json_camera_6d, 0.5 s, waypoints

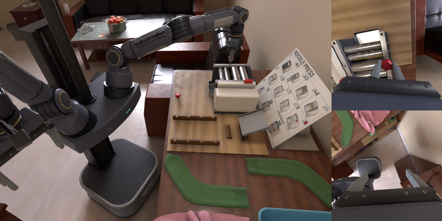R -291 118 469, 6 72 69, -52 62 -59, 110. L 357 -288 1128, 6 72 69, 36 -66 66, 29. Base. Camera 786, -6 -72 -69
{"right": {"position": [-0.291, 0.118, 0.469], "rotation": [0.854, 0.323, -0.407, -0.516, 0.617, -0.593], "gripper": 0.110}, "left": {"position": [0.357, -0.288, 1.128], "rotation": [-0.932, -0.204, 0.299, 0.356, -0.663, 0.659], "gripper": 0.029}, "base": [0.000, 0.000, 0.000]}

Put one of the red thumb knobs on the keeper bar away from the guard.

{"right": {"position": [-0.292, 0.118, 0.469], "rotation": [0.854, 0.322, -0.408, -0.516, 0.618, -0.593], "gripper": 0.110}, "left": {"position": [0.357, -0.285, 1.128], "rotation": [-0.931, -0.204, 0.302, 0.358, -0.663, 0.658], "gripper": 0.017}, "base": [0.000, 0.000, -0.001]}
